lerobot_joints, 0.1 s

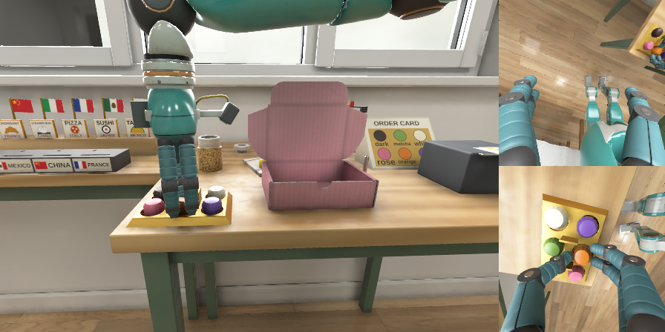R joints 110 50 -80 103 90 -82 -98, 488 -65 28, -1 0 -100, -100 8 1, 25, tips 0 -22 146, 12 20 147, -12 21 147. L joints 122 80 -63 116 -67 103 -22, 431 211 243, 0 0 -100, 0 -100 0, 126, tips 0 75 145, 12 -74 147, -12 -74 147. Torso joints 365. Base. Head -23 18. Camera 178 -37 171, 88 -37 -30, -39 -92 0
{"right_j1.pos": 110.4, "right_j2.pos": 49.9, "right_j3.pos": -80.5, "right_j4.pos": 102.5, "right_j5.pos": 89.7, "right_j6.pos": -82.0, "right_j7.pos": -98.2, "right_grip.pos": 20, "right_thumb_x.pos": 0.0, "right_thumb_y.pos": -21.9, "right_thumb_z.pos": 145.7, "right_index_x.pos": 11.5, "right_index_y.pos": 20.4, "right_index_z.pos": 146.8, "right_middle_x.pos": -11.5, "right_middle_y.pos": 20.5, "right_middle_z.pos": 146.6, "left_j1.pos": 121.8, "left_j2.pos": 80.2, "left_j3.pos": -62.7, "left_j4.pos": 115.9, "left_j5.pos": -66.6, "left_j6.pos": 102.9, "left_j7.pos": -22.2, "left_grip.pos": 100, "left_thumb_x.pos": 0.0, "left_thumb_y.pos": 75.1, "left_thumb_z.pos": 145.4, "left_index_x.pos": 11.5, "left_index_y.pos": -74.0, "left_index_z.pos": 146.6, "left_middle_x.pos": -11.5, "left_middle_y.pos": -74.0, "left_middle_z.pos": 146.6, "t1.pos": 364.6, "forward.pos": 0.0, "left.pos": 0.0, "turn_left.pos": 0.0, "pan.pos": -23.1, "tilt.pos": 17.6}

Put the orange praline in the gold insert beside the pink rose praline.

{"right_j1.pos": 110.5, "right_j2.pos": 50.0, "right_j3.pos": -80.3, "right_j4.pos": 102.0, "right_j5.pos": 89.8, "right_j6.pos": -82.1, "right_j7.pos": -98.8, "right_grip.pos": 19, "right_thumb_x.pos": 0.0, "right_thumb_y.pos": -21.1, "right_thumb_z.pos": 145.8, "right_index_x.pos": 11.5, "right_index_y.pos": 19.5, "right_index_z.pos": 146.8, "right_middle_x.pos": -11.5, "right_middle_y.pos": 19.8, "right_middle_z.pos": 146.6, "left_j1.pos": 121.8, "left_j2.pos": 80.2, "left_j3.pos": -62.6, "left_j4.pos": 115.9, "left_j5.pos": -66.6, "left_j6.pos": 102.9, "left_j7.pos": -22.2, "left_grip.pos": 100, "left_thumb_x.pos": 0.0, "left_thumb_y.pos": 75.1, "left_thumb_z.pos": 145.4, "left_index_x.pos": 11.5, "left_index_y.pos": -74.0, "left_index_z.pos": 146.6, "left_middle_x.pos": -11.5, "left_middle_y.pos": -74.0, "left_middle_z.pos": 146.6, "t1.pos": 364.6, "forward.pos": -0.1, "left.pos": 0.1, "turn_left.pos": 0.0, "pan.pos": -23.1, "tilt.pos": 17.6}
